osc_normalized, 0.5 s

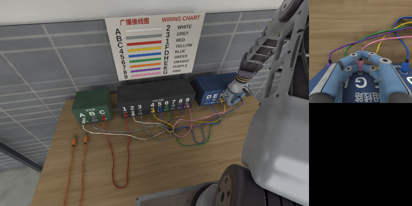R 732 -352 52, -1 0 -100, -4 100 0, 0, tips 19 -1 146, 18 8 146, -18 10 143, -18 -10 144. Base. Head -10 47. Camera 249 176 637, 68 -12 -73, -17 -99 0

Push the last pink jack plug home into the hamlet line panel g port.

[-0.055, 0.000, -0.008, 0.000, 0.000, 0.000, 1.00, -0.001, -0.104, 0.093, 0.000, 0.136, 0.134, 0.000, 0.147, 0.118, 0.000, -0.144, 0.111, 0.000, 0.000, 0.002, 0.000, 0.000]
